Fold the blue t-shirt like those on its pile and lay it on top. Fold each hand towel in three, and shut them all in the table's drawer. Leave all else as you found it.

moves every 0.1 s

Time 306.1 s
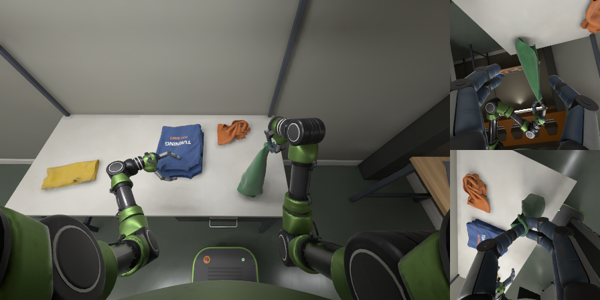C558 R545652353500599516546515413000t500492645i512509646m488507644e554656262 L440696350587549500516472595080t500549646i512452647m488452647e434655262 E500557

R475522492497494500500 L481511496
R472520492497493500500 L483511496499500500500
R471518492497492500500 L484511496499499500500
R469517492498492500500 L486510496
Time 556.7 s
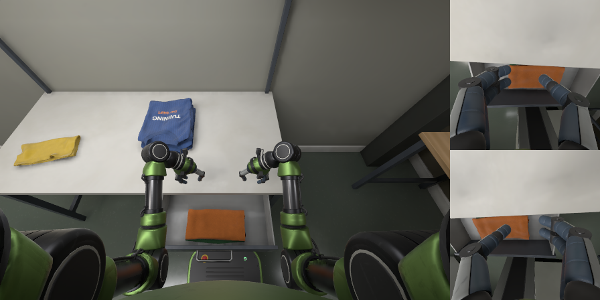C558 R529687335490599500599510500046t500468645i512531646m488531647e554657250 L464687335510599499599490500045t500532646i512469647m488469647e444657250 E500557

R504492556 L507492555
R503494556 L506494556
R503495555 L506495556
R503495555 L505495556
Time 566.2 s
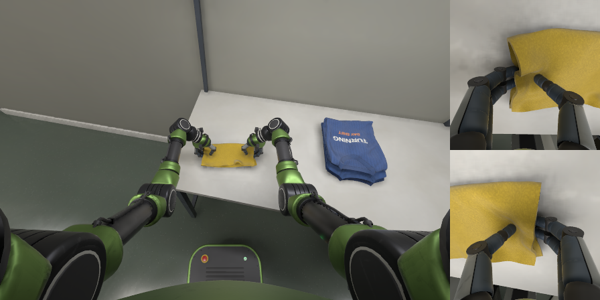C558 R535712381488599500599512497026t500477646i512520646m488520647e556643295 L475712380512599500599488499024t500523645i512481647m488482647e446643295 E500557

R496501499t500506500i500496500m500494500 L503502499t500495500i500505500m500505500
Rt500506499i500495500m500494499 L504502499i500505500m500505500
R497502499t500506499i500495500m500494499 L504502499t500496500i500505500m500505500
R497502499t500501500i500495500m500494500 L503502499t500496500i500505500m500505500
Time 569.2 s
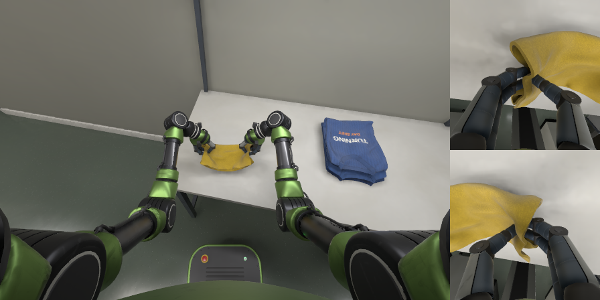C558 R529691370490599501599510500002t500483644i512502645m488503647e554648284 L475691370511599500599489499004t500518644i512497646m488497646e446648285 E500557

R488486462 L488486463
R487488462 L488488462
R487490462 L488490461
R488491462 L488491461
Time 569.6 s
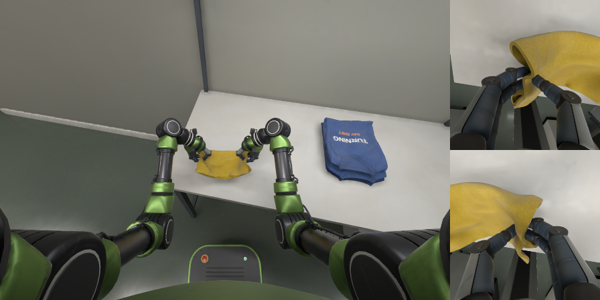C558 R525688357490599500599510500002t500483644i512502645m488503647e553653274 L470687357511599500599489499004t500518644i512497646m488497646e445653274 E500557

R488492461 L487492461
R488492462 L488493463
R489494467 L489494467
R491495474 L492495474
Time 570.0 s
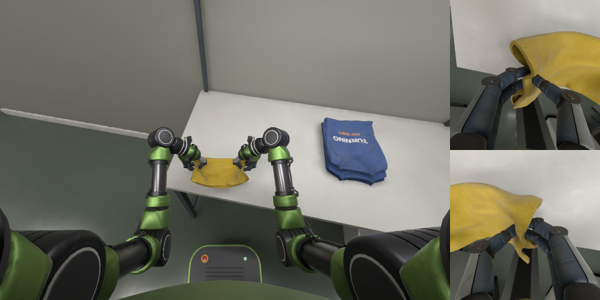C558 R521685346490599500599510500002t500483644i512502645m488503647e553655264 L466685346511599500599489499004t500518644i512497646m488497646e444655264 E500557

R495497485 L495497484
R498499493
hold
hold
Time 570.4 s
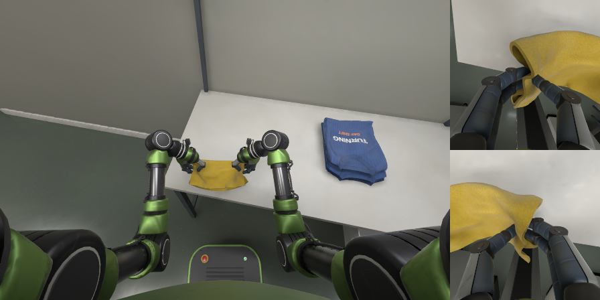C558 R520685343489599500599511500002t500483644i512502645m488503647e553656260 L466685343511599500599489499004t500518644i512497646m488497646e444656260 E500557

hold
hold
hold
hold
hold
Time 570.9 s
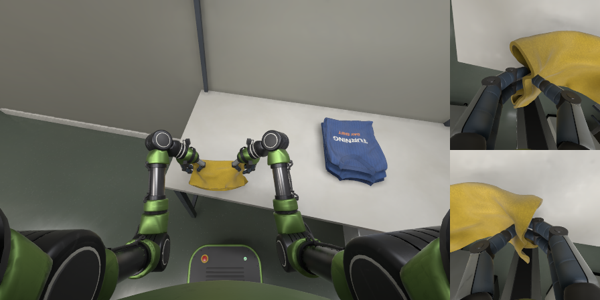C558 R520685343489599500599511500002t500483644i512502645m488503647e553656261 L466685343511599500599489499004t500518644i512497646m488497646e444656260 E500557

B500497500
B499492499
B498487498
B497481497
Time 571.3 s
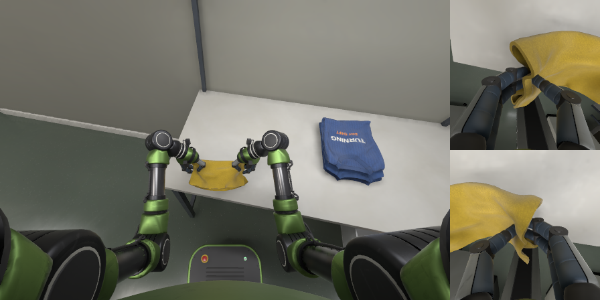C558 R520685343490599500599510500002t500483644i512502645m488503647e553656260 L466685343511599500599489499004t500518644i512497646m488497646e444656260 E500557

B496475496
B495470496
B494465495
B494460495
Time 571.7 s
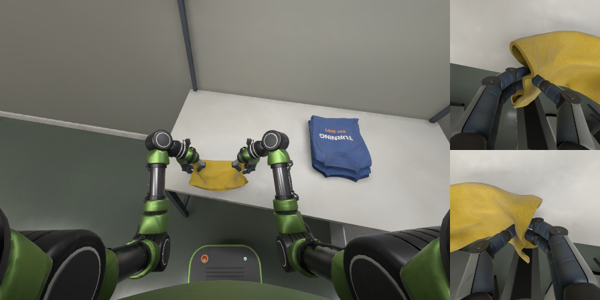C558 R520685343490599500599510500002t500483644i512502645m488503647e551656261 L466685343511599500599489499004t500518644i512497646m488497646e442656260 E500557

B493455494
B492451493
B492447492
B491443492
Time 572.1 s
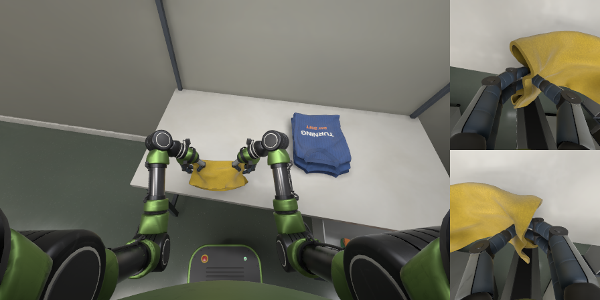C558 R520685343490599500599510500002t500483644i512502645m488503647e553656260 L466685343511599500599489499004t500518644i512497646m488497646e444656260 E500557

B490440492
B490436491
B490433490
B489431490
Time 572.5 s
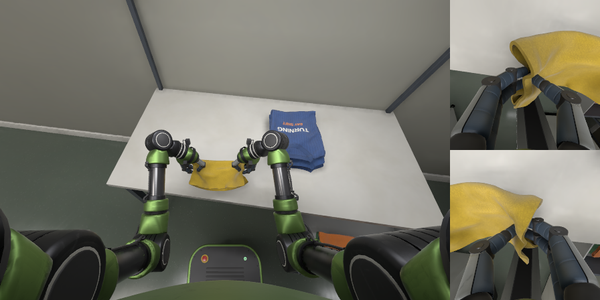C558 R520685343490599500599510500002t500483644i512502645m488503647e549656261 L466685343511599500599489499004t500518644i512497646m488497646e440656261 E500557

B488429490
B488427490
B488426490
B488426489
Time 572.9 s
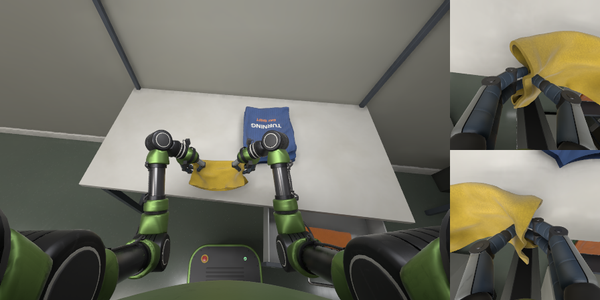C558 R520685343489599500599511500002t500483644i512502645m488503647e553656260 L466685343511599500599489500004t500518644i512497646m488497646e444656260 E500557

B488425489
B488425489
B488426490
B488427490
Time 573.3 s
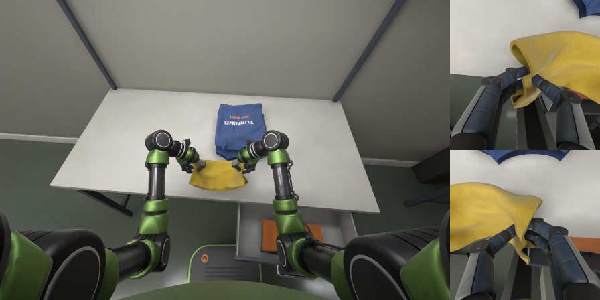C558 R520685343489599500599511500002t500483644i512502645m488503647e548656261 L465685343511599500599489500004t500518644i512497646m488497646e439656261 E500557

B488428490
B489429490
B489432490
B489434490
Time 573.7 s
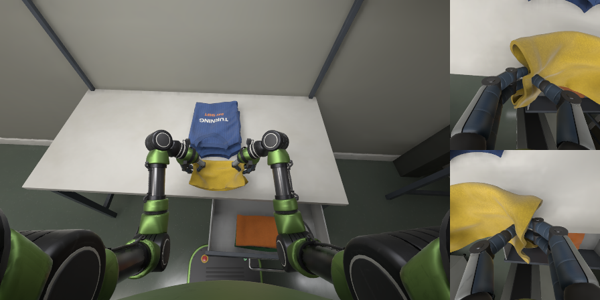C558 R520685343489599500599511500002t500484644i512502645m488503647e548656261 L465685343510599500599490500004t500518644i512497646m488497646e439656261 E500557

B490437491
B491441492
B491445492
B491448493
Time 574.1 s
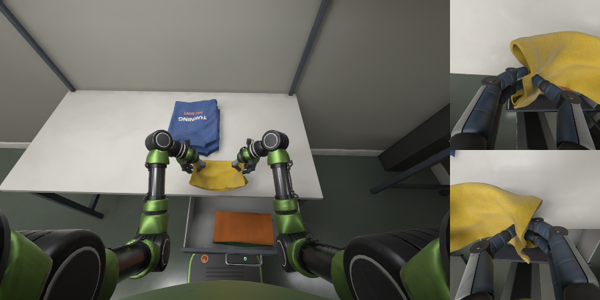C558 R520685343489599500599511500002t500484644i512502645m488503647e549656261 L465685343510599500599490500004t500518644i512497646m488497646e440656261 E500557

B493452493
B494457494
B494462495
B494467496
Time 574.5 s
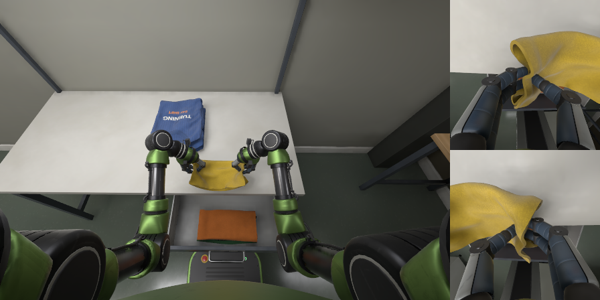C558 R519685343489599500599511500002t500484644i512502645m488503647e550656261 L465685343510599500599490500004t500518644i512497646m488497646e441656260 E500557

B495472496
B497478496
B498483497
B498488498
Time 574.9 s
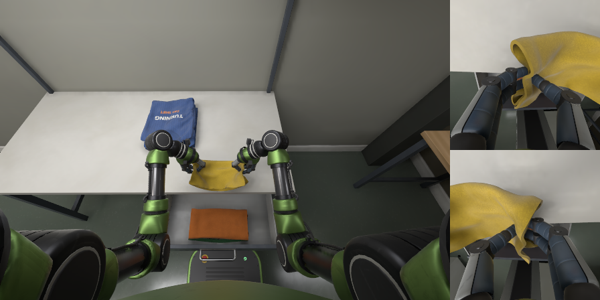C558 R520685343489599500599511500002t500484644i512502645m488503647e551656261 L465685343510599500599490500004t500518644i512497646m488497646e442656261 E500557

hold
hold
hold
hold
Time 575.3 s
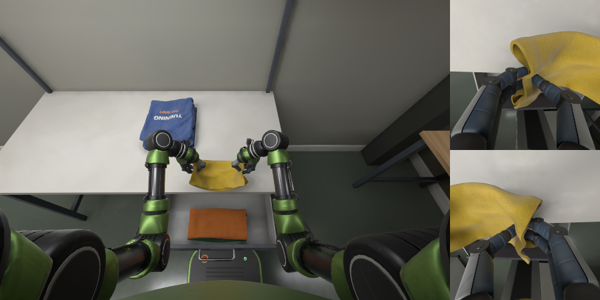C558 R520685343489599500599511500002t500484644i512502645m488503647e553656261 L466685343511599500599489500004t500518644i512497646m488497646e444656260 E500557

hold
hold
hold
hold
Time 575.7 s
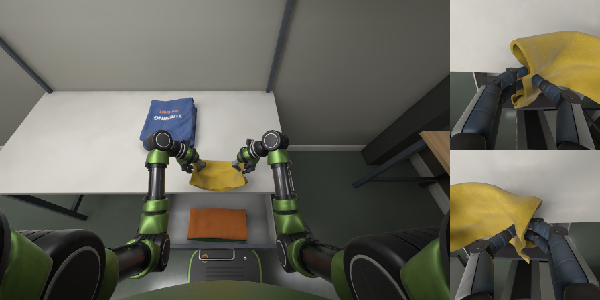C558 R520685343489599500599511500002t500484644i512502645m488503647e552656261 L465685343511599500599489500004t500518644i512497646m488497646e443656260 E500557

hold
R499499495 L499499495
R499499490 L499499490
R499500483 L499500483
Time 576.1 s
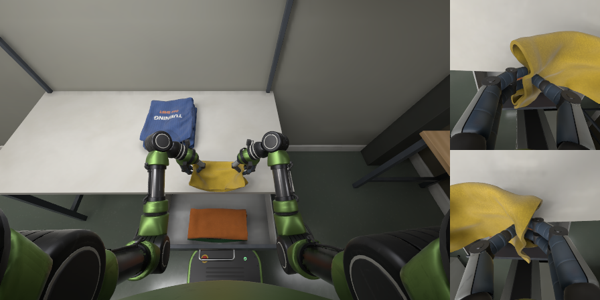C558 R520685341489599500599511500002t500484644i512502645m488503647e553656259 L465685341511599500599489500004t500518644i512497646m488497646e444656259 E500557

R499500477 L499500477
R498500471 L499501470
R498501466 L498501465
R498502463 L498502462
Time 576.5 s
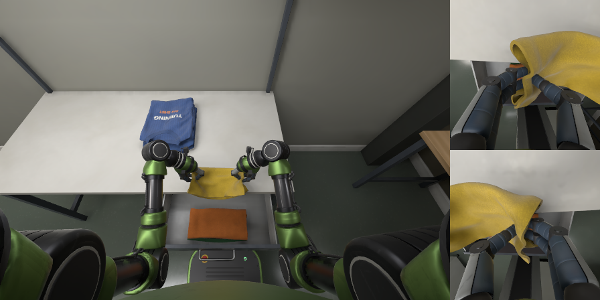C558 R519685332489599500599511500002t500484644i512502645m488503647e553657251 L465685332511599500599489500004t500518644i512497646m488497646e444657251 E500557

R498503461 L498503461
R498504461 L498504462
R498506461 L498506462
R499509463 L498509463
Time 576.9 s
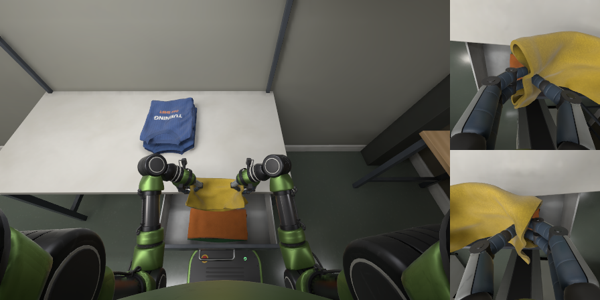C558 R518687319489599500599511500002t500484644i512502645m488503647e555657239 L464687319511599500599489500004t500518644i512497646m488497646e444657238 E500557

R499513464 L499513464
R499517466 L499517465
R499520467 L499520468
R499524470 L499524470
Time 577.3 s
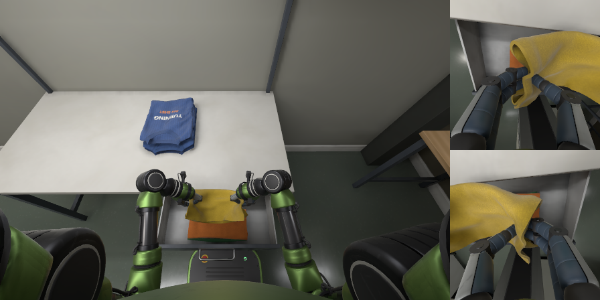C558 R518693308490599500599510500002t500484644i512502645m488503647e558655226 L463693308511599500599489500004t500518644i512497646m488497646e445655225 E500557

R499527472 L499526473
R499530478 L499530477
R500533483 L499533483
R500535489 L500536489
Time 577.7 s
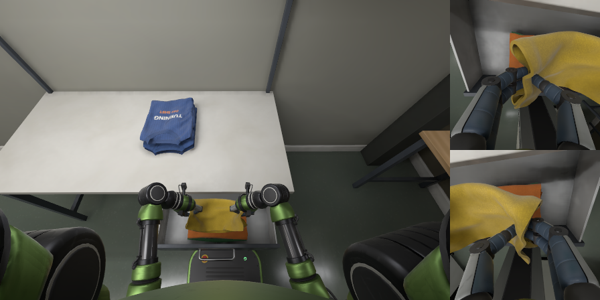C558 R517703301490599500599510500002t500484644i512502645m488503647e561653218 L463703301511599500599489500004t500518644i512497646m488497646e446652216 E500557

R500537493 L500537493
R500538496 L500537496
R500538497 L500537497
R500537498 L500538498
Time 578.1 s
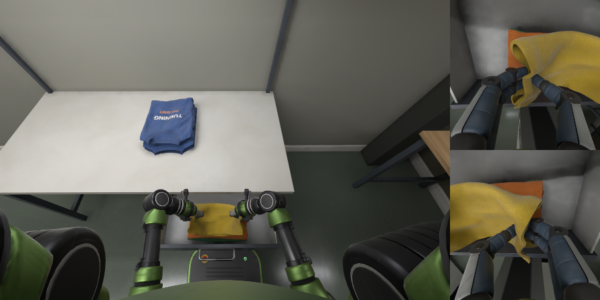C558 R517716299489599500599511500002t500484644i512502645m488503647e561652216 L463716300511599500599489500004t500518644i512497646m488497646e446652214 E500557

R500537498 L500538498
R500537499 L500538499
R501537499 L499537499
R501534500 L499533500
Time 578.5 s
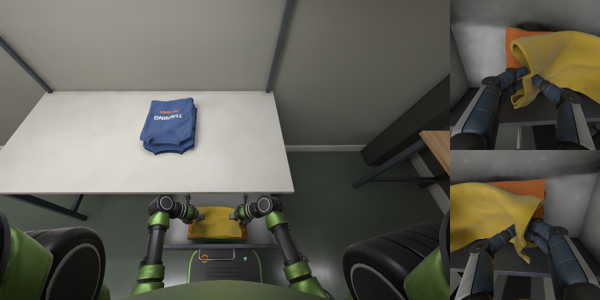C558 R517729299490599500599510500002t500484644i512502645m488503647e561653218 L463729299511599500599489500004t500518644i512497646m488497646e446652216 E500557

R500529501 L500528501
R500522501 L500522501
R500516501 L500516500
R500509500 L500509500
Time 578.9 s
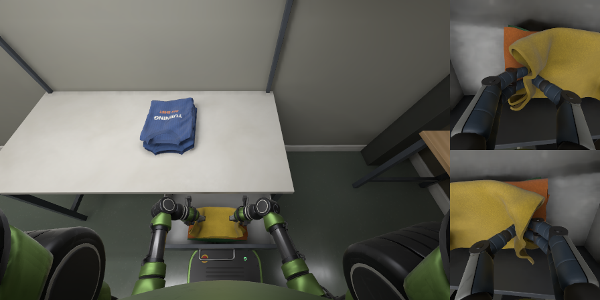C558 R518737300489599500599511500002t500484644i512502645m488503647e560654221 L463737300511599500599489500004t500518644i512497646m488497646e446653219 E500557

L500504500
hold
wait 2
R500500500t500522489i500485492m500482490 L500500500t500477489i500516491m500517490
R500501499t500503498i500507500m500505499 Lt500496498i500494499m500495499
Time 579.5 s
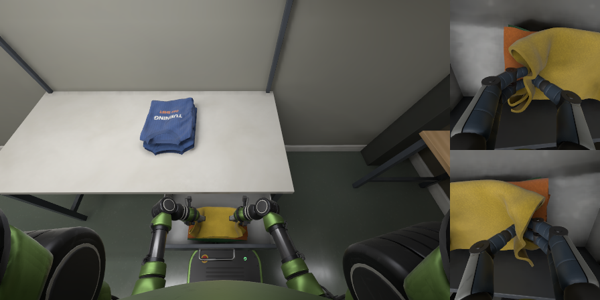C558 R517737300489599500599511500002t500484644i512503646m488503647e560654221 L463737300511599500599489500004t500518644i512496646m488496646e446653219 E500557

Rt500480502i500527502m500525501 L500501500t500519501i500473501m500474501
R500501499t500471502i500540501m500538500 Lt500527501i500467501m500468501
R500501500t500471501i500537499m500535499 Lt500528501i500470500m500470500
Rt500486500i500520499m500521499 Lt500514500i500479499m500479499
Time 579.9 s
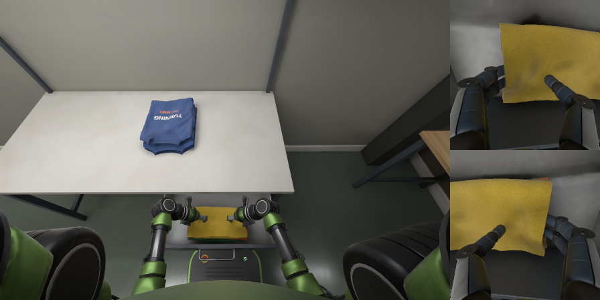C558 R517738300489599500599511500067t500456646i512541647m488539647e560654221 L463738300511599500599489499063t500544645i512463647m488464647e446653220 E500557

Ri500507499 Lt500504500i500489499
Li500495500
R502500499t500501500 L499500499m500498500
R503500499 L498500499
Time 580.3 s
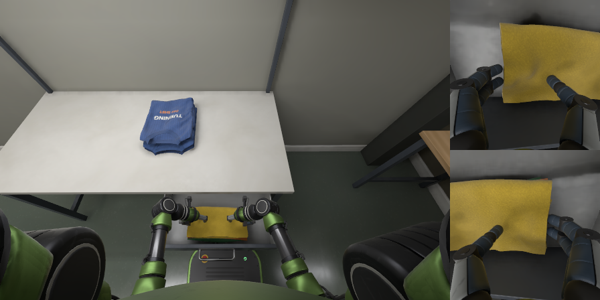C558 R518738300489599500599511500073t500454646i512544647m488544647e560654221 L463738300511599500599489499072t500545645i512456647m488456647e446653220 E500557

R504500499 L497500499
R504499500 L496500500
R504499500 L496500500
R504500500 L496500500
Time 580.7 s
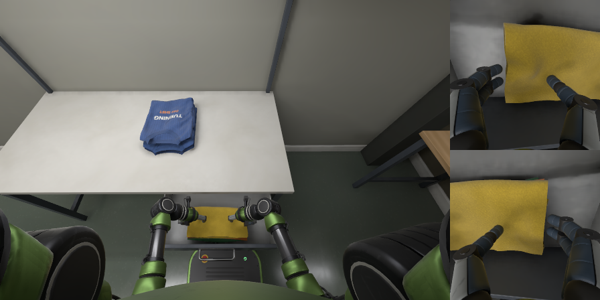C558 R519738300489599500599511500072t500455646i512544647m488544647e560654221 L462738300511599500599489499072t500545645i512456647m488456647e447653220 E500557

R504500499 L496500499
R504500499 L496500499
R504500499 L496499500
R504500500 L496499500
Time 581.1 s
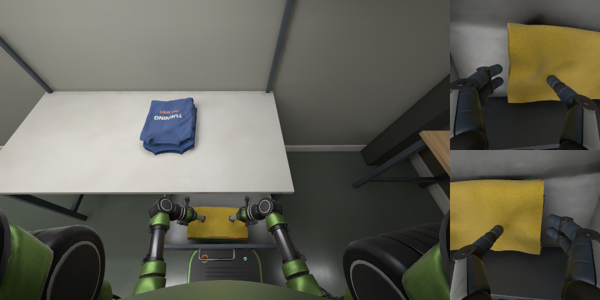C558 R520738300489599500599511500072t500455646i512544646m488544647e559654221 L460738300511599500599489499072t500545645i512456647m488456647e447654220 E500557

R504500500 L496499500
R504499500 L496500499
R504499499 L496500499
R504499499 L496500500
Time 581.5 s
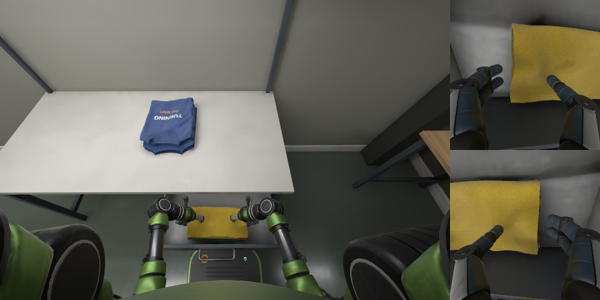C558 R522738300489599500599511500072t500455646i512544646m488544647e559654220 L459738300511599500599489499072t500545645i512456647m488456647e448654220 E500557

R504500499 L496500500
R504500500 L496500500
R504500500 L496500499
R504500500 L496499499
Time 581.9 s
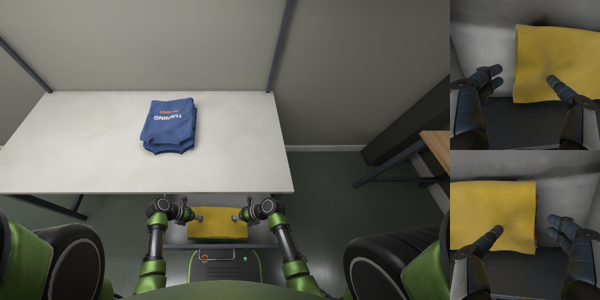C558 R523738300489599500599511500072t500455646i512544646m488544647e558654220 L457738300511599500599489499072t500545645i512456647m488456647e448654221 E500557

R504500500 L497499499
R504500499 L497500500
R504500499 L496500500
R504499499 L496500500
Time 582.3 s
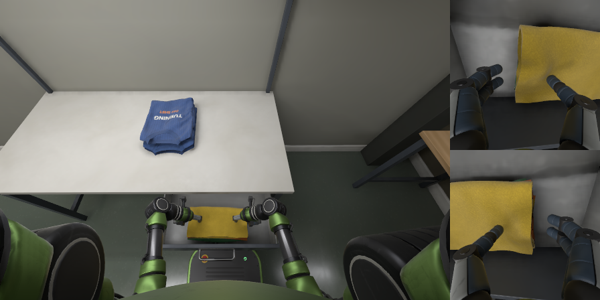C558 R524738300489599500599511500072t500455646i512544646m488544647e557654220 L456738300511599500599489499072t500545645i512456647m488456647e449654221 E500557

R504499500 L496500499
L496500499
R502500500
hold
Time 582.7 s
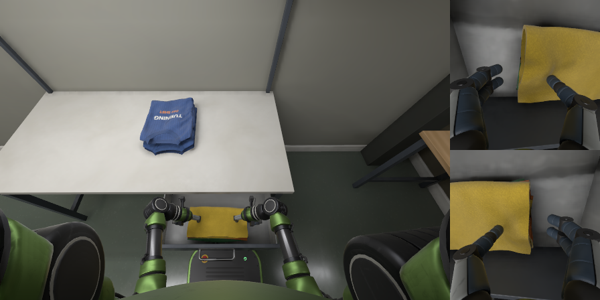C558 R525738300489599500599511500072t500455646i512544646m488544647e557654220 L455738300511599500599489499072t500545645i512456647m488456647e450654221 E500557

hold
hold
R500493500 L500492500t500496500i500504500m500504500
R500484500 L500484500t500488500i500512500m500512500
R500473499 L500473500t500488500i500512500m500512500
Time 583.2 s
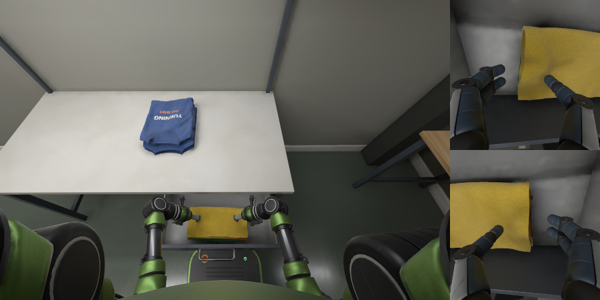C558 R525735300489599500599511500072t500455646i512544646m488544647e557653219 L455735300511599500599489499058t500538646i512462647m488463647e450654221 E500557

R500465499 L501465499t500488500i500512500m500512500
R501461500501500499500 L507461500501499501500t500488500i500512500m500512500
R502462501 L513462501501499502500t500488500i500512500m500512500
R502465502502500497500 L522465502502500503500t500488500i500513500m500513500
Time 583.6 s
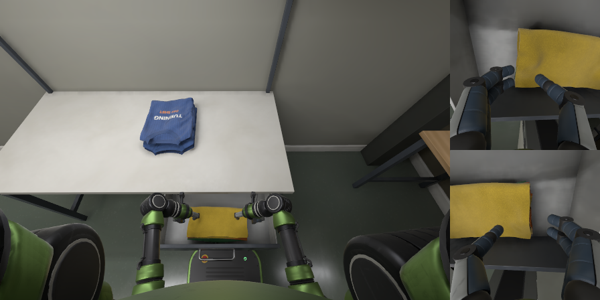C558 R526724300490600501600510500072t500455646i512544646m488544647e557652216 L457724300509600501600491500033t500525646i512475647m488475647e449652217 E500557

R503468503503501496500 L527468503503500503500t500497499i500503499m500503499
R503471503503500496500 L531471503504500504500t500488496i500510497m500510497
R503473503503500496500 L533473503504500504500t500497500i500503500m500502500
R503473503504500496500 L534473504504500504500t500490497i500509498m500509498
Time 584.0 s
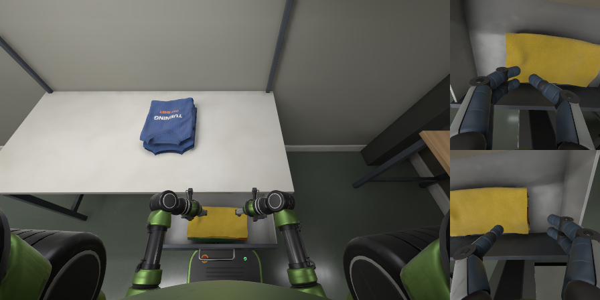C558 R527712301495600505600505500072t500455646i512544646m488544647e558652214 L468712301504600505600496500014t500515644i512484646m488484646e442651213 E500557

R503474504504500495500 L532473504504500503500t500501502i500500501m500500501
R502477504503500496500 L528477503503500503500t500496499i500504499m500504499
R502482503502500497500 L522482502502500502500t500488495i500510497m500510497
R501489501 L513489501t500499500i500501500m500501500
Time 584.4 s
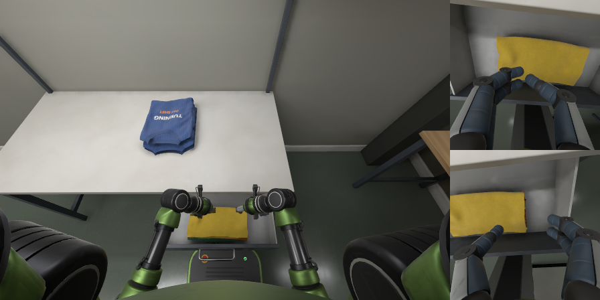C558 R528705303499600508600501500072t500455646i512544646m488544647e559651213 L477705302500600508600500500000t500506641i512492644m488492644e435652215 E500557

L506494501501499500500t500507503i500496502m500496502
hold
Lt500505502
hold
hold
